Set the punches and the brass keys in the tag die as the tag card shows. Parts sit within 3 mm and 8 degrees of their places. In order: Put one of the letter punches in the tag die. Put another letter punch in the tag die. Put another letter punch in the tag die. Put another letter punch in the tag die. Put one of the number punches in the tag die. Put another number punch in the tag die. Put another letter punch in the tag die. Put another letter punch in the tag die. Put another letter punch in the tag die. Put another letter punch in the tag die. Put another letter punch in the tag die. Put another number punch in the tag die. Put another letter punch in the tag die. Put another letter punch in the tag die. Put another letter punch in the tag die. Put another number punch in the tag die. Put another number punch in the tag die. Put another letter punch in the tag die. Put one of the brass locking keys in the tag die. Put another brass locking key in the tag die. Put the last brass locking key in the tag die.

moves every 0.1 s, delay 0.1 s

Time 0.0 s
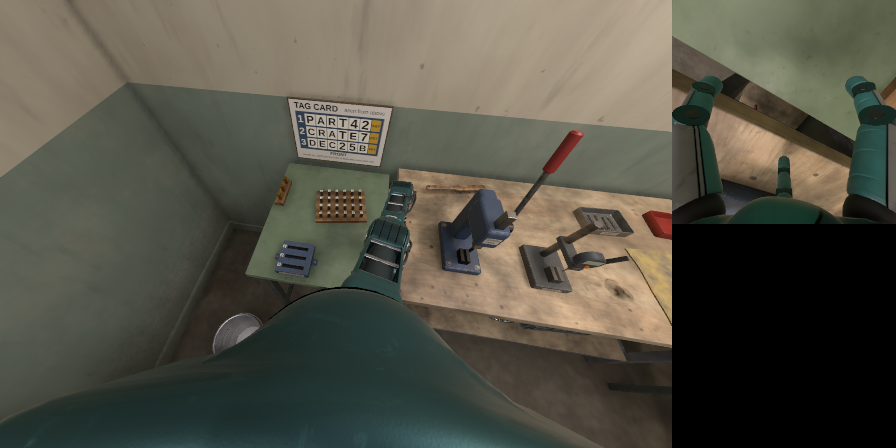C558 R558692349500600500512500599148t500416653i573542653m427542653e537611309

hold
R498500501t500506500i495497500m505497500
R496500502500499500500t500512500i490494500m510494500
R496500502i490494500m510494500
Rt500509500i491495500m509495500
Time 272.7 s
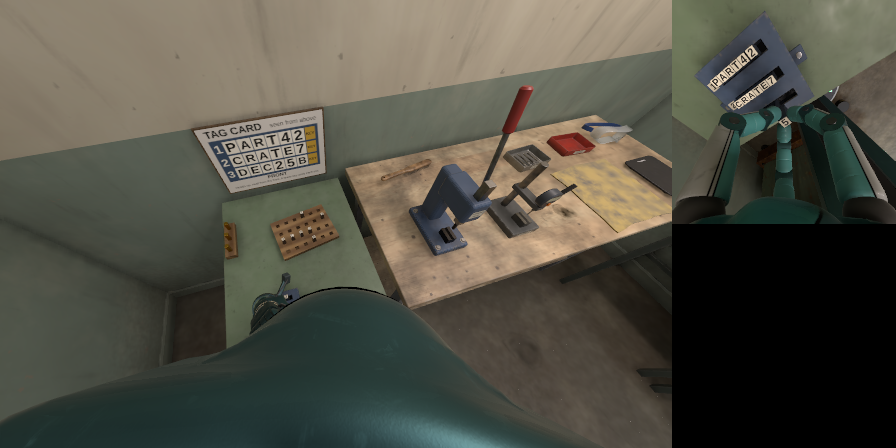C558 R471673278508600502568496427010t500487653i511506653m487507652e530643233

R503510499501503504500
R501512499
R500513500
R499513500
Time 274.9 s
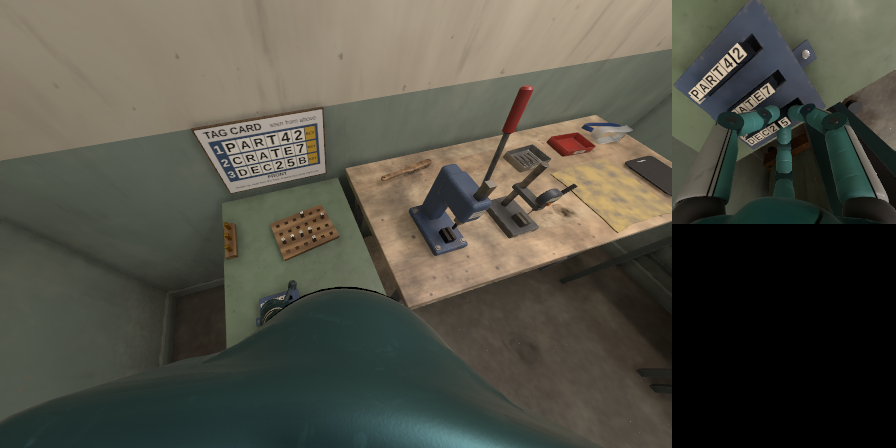C558 R472685277502600503565501424015t500484653i513508653m485509653e537641228

Rm499500500
hold
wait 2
R500498500
R500491500e501491500
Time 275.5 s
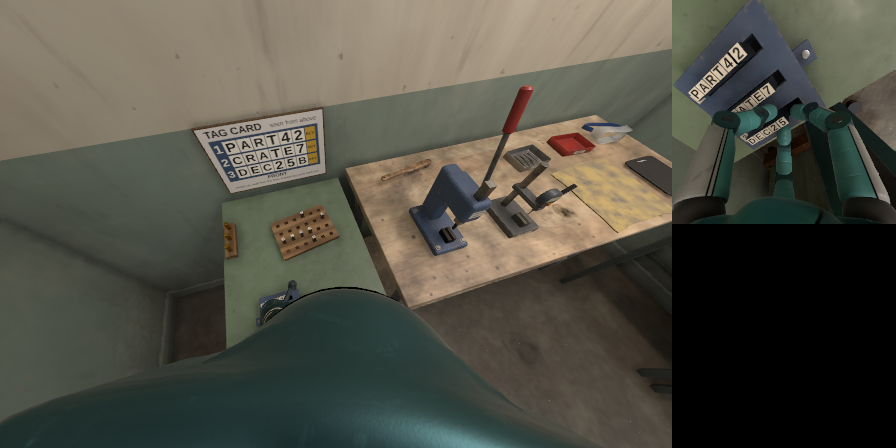C558 R472685277503600503565501424020t500481653i516509653m484509653e537641229

R500483500e501482500
R499477500e501478501
R500476500e500479501
R500478500e500479500
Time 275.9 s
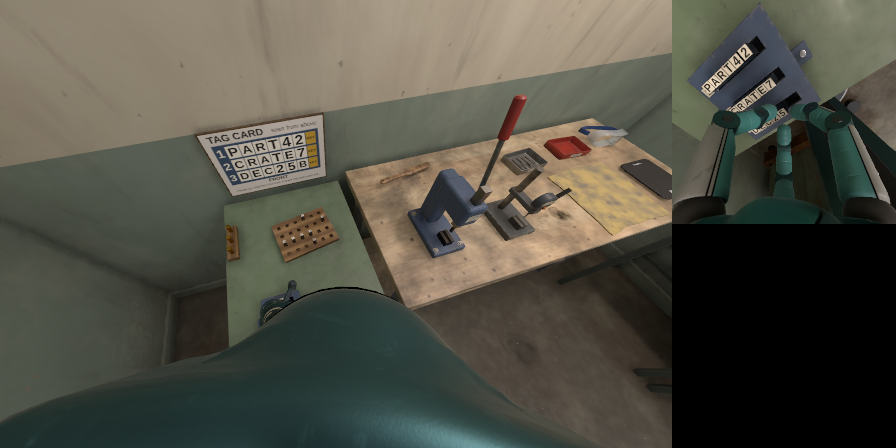C558 R471684277502600503565501424020t500481653i516509653m484509653e537641229

R500484500e502479500
R500492500e502487500
hold
hold
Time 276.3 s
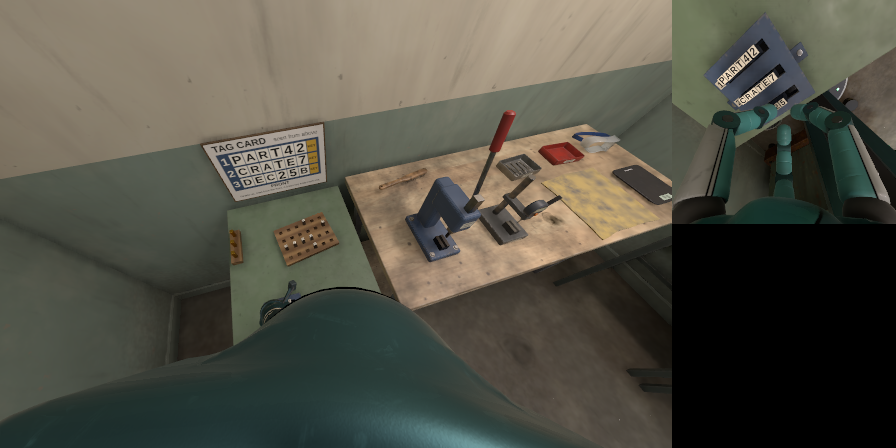C557 R471685277502600504565501424020t500481653i516509653m484509653e537641229

hold
hold
R500499504500504501500
R501499508499508502500
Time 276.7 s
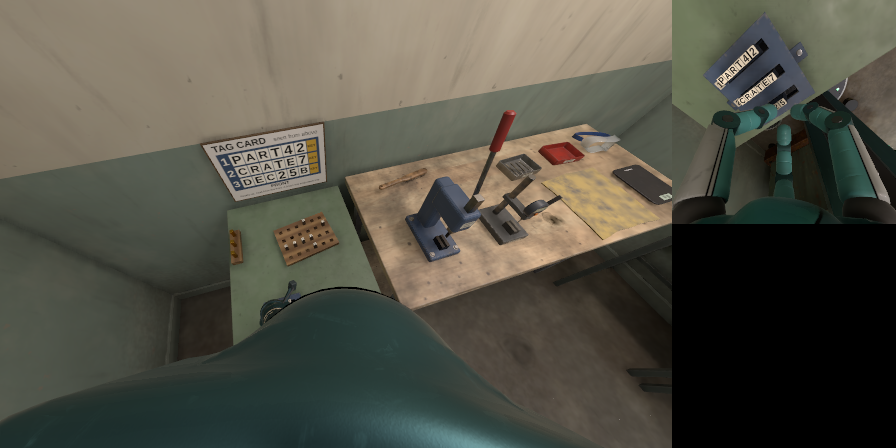C558 R471685278502600503563501423020t500481653i516509653m484509653e537641228

R501498513498514503500
R500497519497519505500
R499495527496525507500
R498494534496531509500
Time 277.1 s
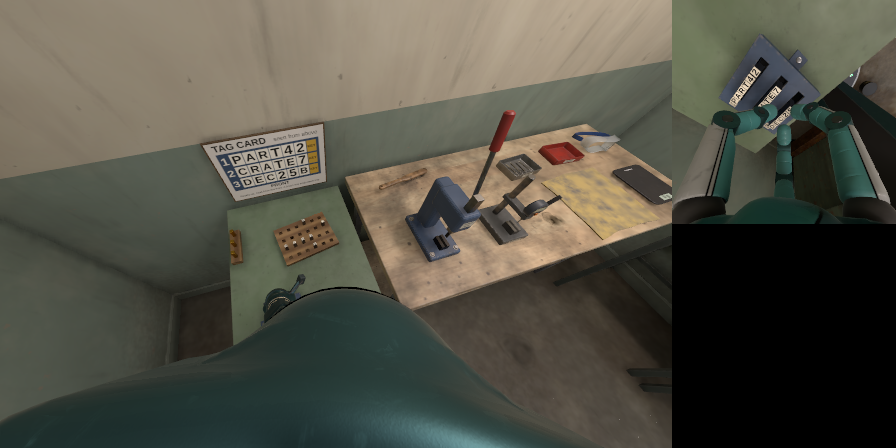C558 R471684284496600500544501410020t500481653i516509653m484509653e532642228

R496492542495536512500
R496492548495538513500
R496492553494539513500
R496493555494538513500
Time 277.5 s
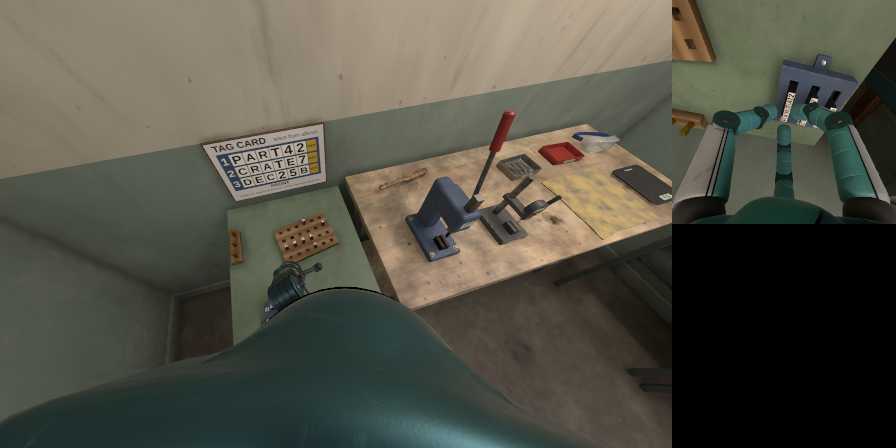C558 R469680306474597499484494401020t500481653i516509653m484509653e515646238

R497495556494538513500
R498497555492538512500
R500500555490539510500
R503503554489540508500
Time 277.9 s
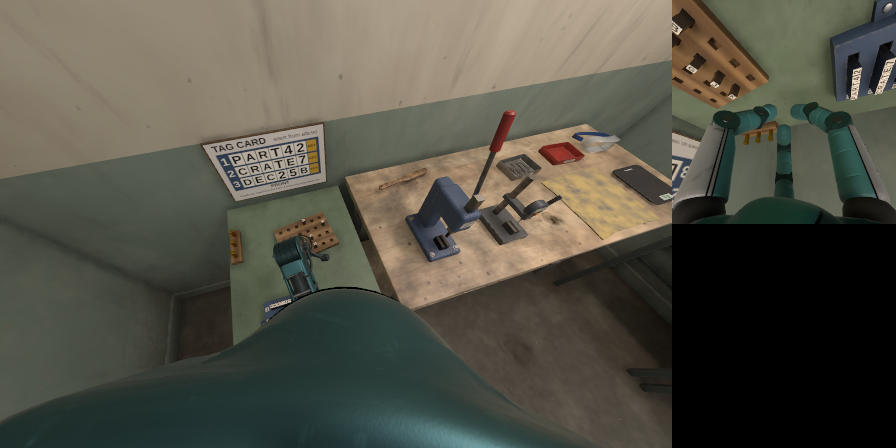C558 R468679331458591507435475428020t500481653i516509653m484509653e505645258

R506507552488540506500
R510511549487540504500
R513514542486539501500
R516515534485537497500
